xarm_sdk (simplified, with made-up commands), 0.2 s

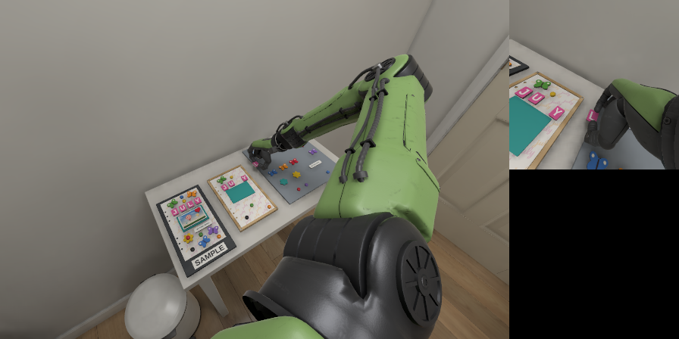R 440 -497 19, 6 22 -97, 98 -21 2, 10, tips 18 29 107, 18 63 108, 6 45 63, -10 43 56. Base. Head -51 48. Camera 99 -62 611, 42 -52 -75, -78 -63 0
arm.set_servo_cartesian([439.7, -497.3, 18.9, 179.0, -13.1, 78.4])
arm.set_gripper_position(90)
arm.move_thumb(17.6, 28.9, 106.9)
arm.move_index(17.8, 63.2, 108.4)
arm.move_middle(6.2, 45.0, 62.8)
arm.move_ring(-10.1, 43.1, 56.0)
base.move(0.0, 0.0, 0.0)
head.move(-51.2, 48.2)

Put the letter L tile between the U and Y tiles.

arm.set_servo_cartesian([447.7, -454.7, 21.2, 178.8, -11.3, 76.5])
arm.set_gripper_position(0)
arm.move_thumb(17.6, 36.8, 103.0)
arm.move_index(19.6, 53.2, 103.3)
arm.move_middle(6.2, 45.0, 62.7)
arm.move_ring(-10.1, 42.6, 56.4)
base.move(0.2, 0.0, 0.0)
head.move(-51.1, 48.2)
